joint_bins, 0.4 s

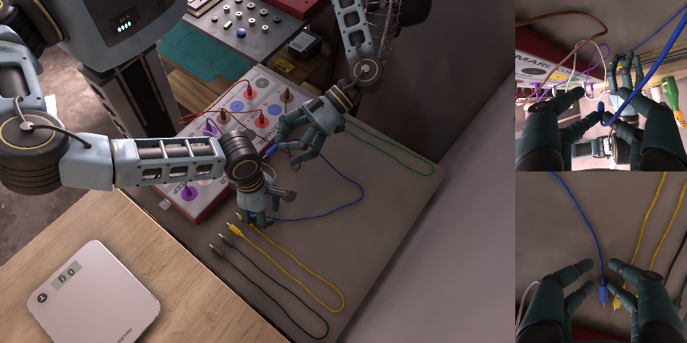R joints 92 28 -115 88 -96 58 -45, 541 -103 21, 20 6 -98, 31 -95 0, 18, tips 19 -17 131, 19 17 131, -19 17 131, -19 -17 131. L joints 88 28 -112 67 -16 65 -22, 504 11 120, -30 -81 -50, 89 -42 15, 44, tips 19 30 131, 19 -30 131, -19 -8 126, -19 9 126. Torso joints 732. Base. Camera 745 -328 751, -34 35 -87, 77 64 -4

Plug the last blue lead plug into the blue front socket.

127 130 126 133 124 126 132 43 128 128 128 128 128 128 128 128 128 128 128 128 128 128 128 127 128 128 128 100 128 128 128 128 128 128 128 128 128 128 128 128 128 128 128 128
